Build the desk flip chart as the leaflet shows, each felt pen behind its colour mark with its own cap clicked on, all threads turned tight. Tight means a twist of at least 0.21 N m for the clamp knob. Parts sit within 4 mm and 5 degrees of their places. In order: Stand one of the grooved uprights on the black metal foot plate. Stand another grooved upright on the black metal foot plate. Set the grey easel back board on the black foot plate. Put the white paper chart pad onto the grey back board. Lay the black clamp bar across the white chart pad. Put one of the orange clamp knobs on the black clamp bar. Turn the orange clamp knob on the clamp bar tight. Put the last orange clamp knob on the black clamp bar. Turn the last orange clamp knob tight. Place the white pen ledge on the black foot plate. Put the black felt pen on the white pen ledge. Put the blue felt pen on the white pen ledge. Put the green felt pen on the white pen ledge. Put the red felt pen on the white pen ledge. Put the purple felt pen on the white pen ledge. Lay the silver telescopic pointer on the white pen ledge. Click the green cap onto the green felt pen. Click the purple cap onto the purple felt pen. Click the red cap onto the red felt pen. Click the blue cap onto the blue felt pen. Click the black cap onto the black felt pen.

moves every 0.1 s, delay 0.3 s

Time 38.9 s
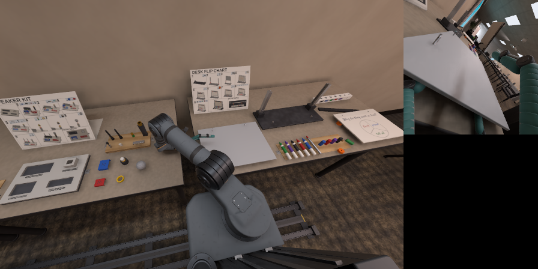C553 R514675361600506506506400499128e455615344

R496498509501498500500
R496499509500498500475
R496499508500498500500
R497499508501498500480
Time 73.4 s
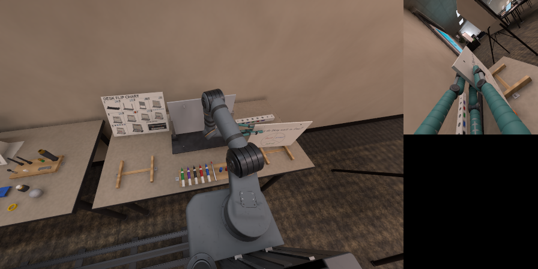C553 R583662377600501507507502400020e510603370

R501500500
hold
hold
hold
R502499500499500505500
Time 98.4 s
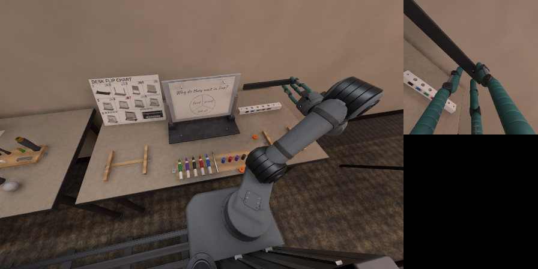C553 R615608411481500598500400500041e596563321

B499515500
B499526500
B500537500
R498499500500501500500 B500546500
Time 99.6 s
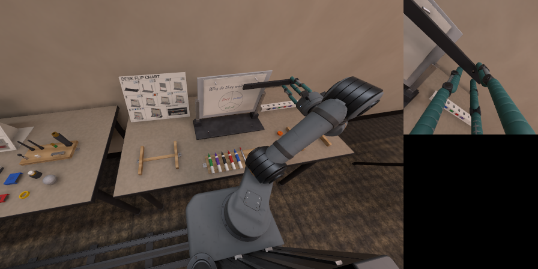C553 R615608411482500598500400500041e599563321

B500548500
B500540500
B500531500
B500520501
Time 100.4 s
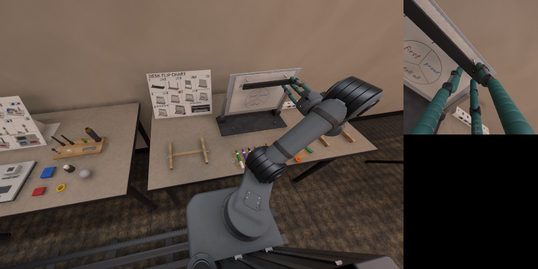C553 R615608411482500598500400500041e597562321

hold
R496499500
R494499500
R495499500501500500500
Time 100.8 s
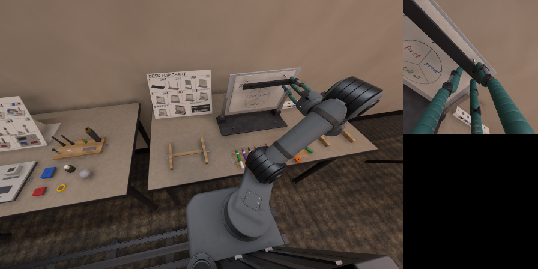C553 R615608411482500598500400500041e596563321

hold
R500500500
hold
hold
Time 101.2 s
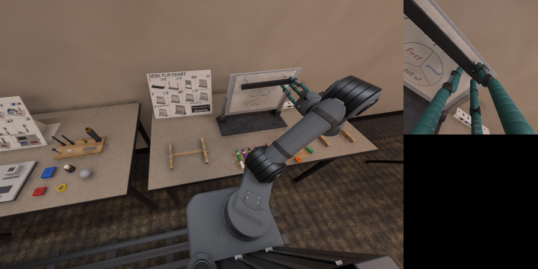C553 R613608411482499598500400499041e595562321

hold
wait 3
R499497502497501500500
R498494505495501500500
R497492506494500500500
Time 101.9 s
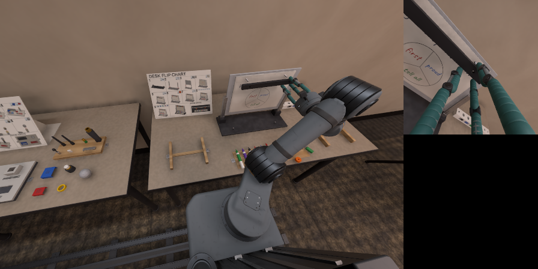C553 R613608411482499598500400499041e595562321

R499493505495500500500
R500496503497501500500
hold
hold
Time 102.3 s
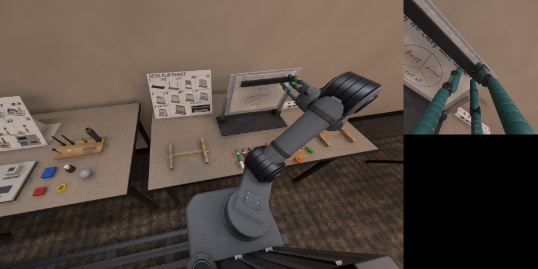C553 R612605413482506598499400506041e591559320

R501500499
hold
hold
R500500501
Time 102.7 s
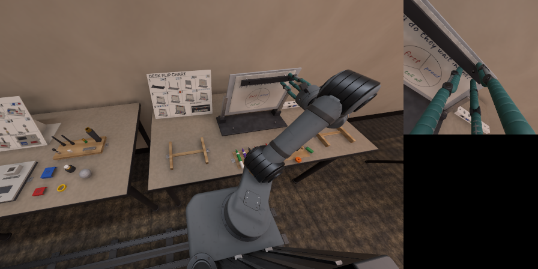C553 R612605413483508598499400508041e588558320

R499500502
R499500504
R499500505
R499500505
R499499504
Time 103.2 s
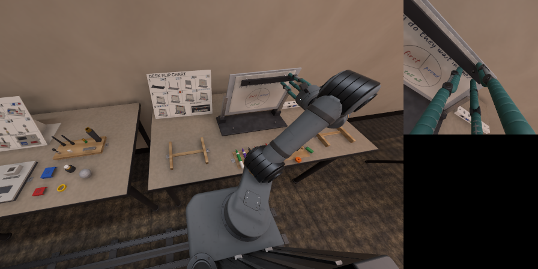C553 R612605414483508598499400508041e589558320

R499499504
R499500504
R499500503
hold
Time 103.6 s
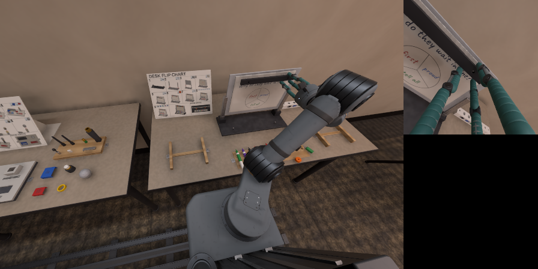C553 R612605416483508598499400508041e588558322

hold
hold
hold
hold
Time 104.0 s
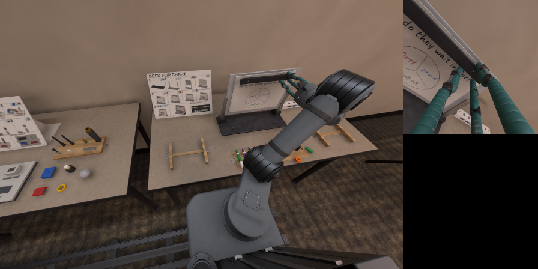C553 R611605417483508598499400508041e588558322

R501500500
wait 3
R499500505
R498500509
R498500510
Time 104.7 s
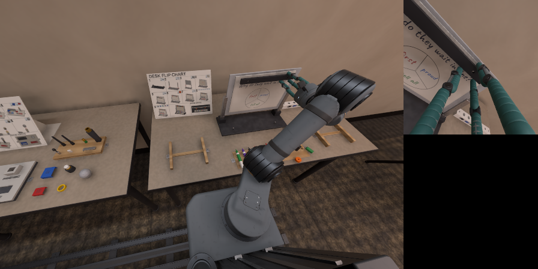C553 R612605417483508598499400508041e588559322

R499499507
R500499503
R500500501
hold
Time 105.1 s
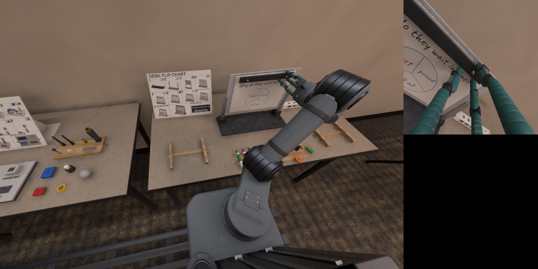C553 R611605421483508598499400508041e588559324

hold
R500499500500500500511
hold
hold
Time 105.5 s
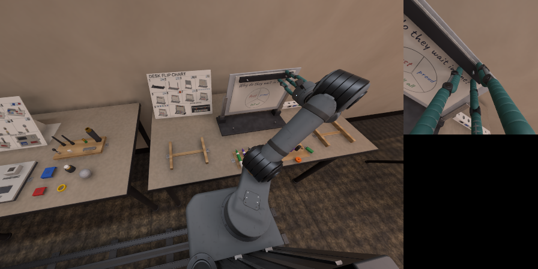C553 R611605421483508598499400508041e588560324

hold
hold
hold
hold
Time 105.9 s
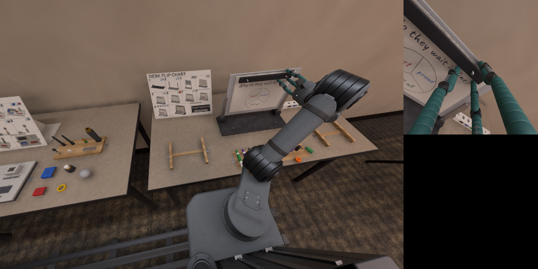C553 R611605421483508598499400508053e588559324

R503500486
R505499473499500499495
R507502469498500499500
R506508473495498498500
R507516476490496496500
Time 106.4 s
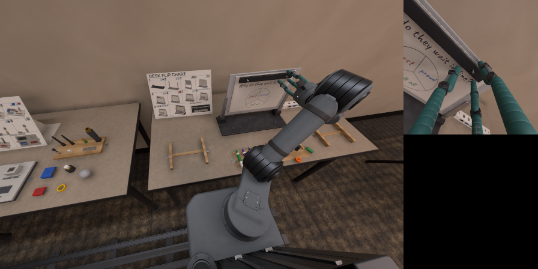C553 R612605417483508598499400508053e588559323

R508522474487495494500
R509526471485495493500
R509528471484495492500
R509528471483495492500
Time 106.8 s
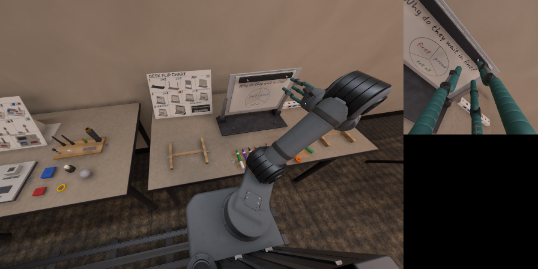C553 R615611403480522595492403521048e590556314

R509529470483495493500
R510528470483495493500
R510528470483495492500
R510528470483495492500
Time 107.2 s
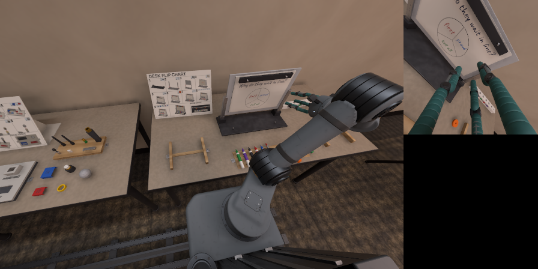C553 R619623390477547585479412543048e592554310

R510527470483495492500
R510527470483495492500
R510527470484495492500
R509527470483495493500
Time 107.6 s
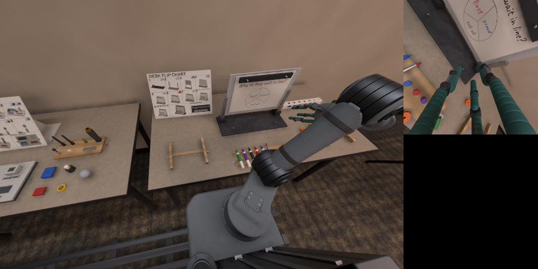C553 R623636377478570568466429562048e593554308

R510527469483495493500
R510527469483495492500
R509527469483495492500
R509527470483495492500
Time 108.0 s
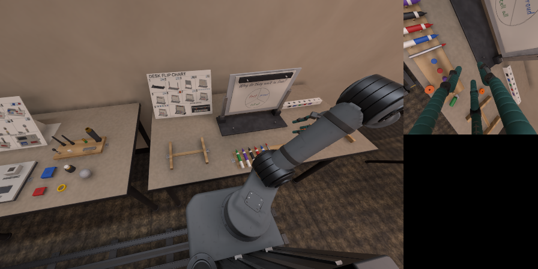C553 R627646365482585550455448572048e593555309

R510527470483495492500
R510526469483495493500
R509525470483495493500
R508522475485495493500
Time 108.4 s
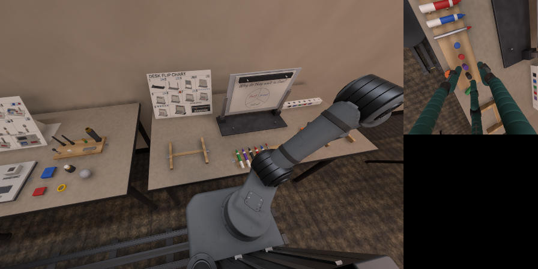C553 R632660350491597523443476579048e594556312

R506518480488496494500
R503510489
R500503496498500499500
hold
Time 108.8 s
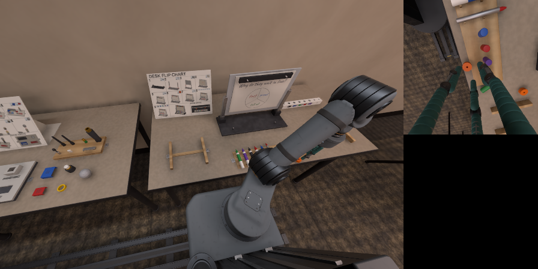C553 R636669338499600501437498577048e595559316

hold
hold
hold
hold
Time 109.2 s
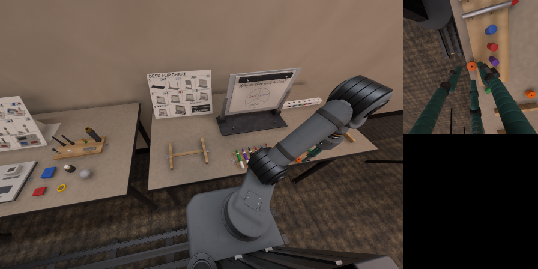C553 R636670337500600500437500577048e595560317

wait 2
R500511501
R501522502
R501526502
R500523501
R499514500500500499500
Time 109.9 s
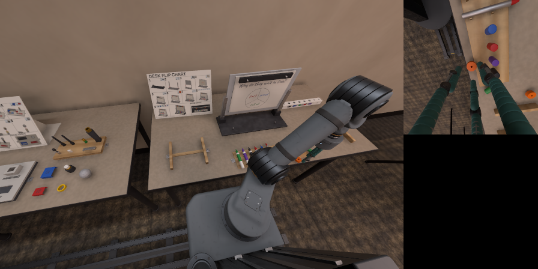C553 R636672337500600500437500577048e596560318

R500505500
hold
R500500500
R500500500500500500460
